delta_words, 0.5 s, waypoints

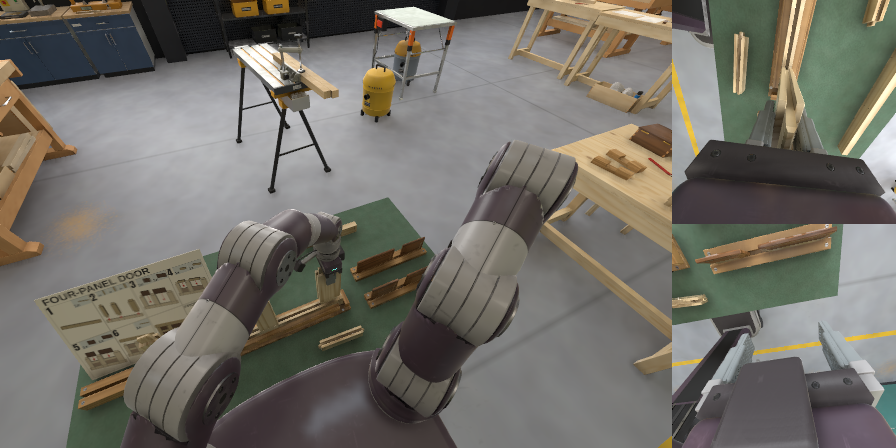R 333 671 394, 0 100 0, 91 0 41, 94. L -24 710 413, 0 100 0, -40 0 92, 28. Base. Camera 1695, 0 75 66, 100 0 0

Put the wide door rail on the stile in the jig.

R right 0 tipaway 0 L down 32 close 10 B500500500
